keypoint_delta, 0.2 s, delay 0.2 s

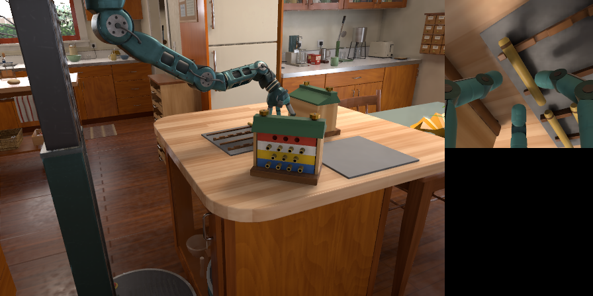R 234 408 1288, 15 99 7, -83 9 55, 43, tips 0 -30 153, 26 15 153, -26 15 153. Base. Camera 1377, -1 37 93, 100 3 0

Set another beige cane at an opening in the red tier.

R501505499500500500500500500i500500500m500499500 B500500500
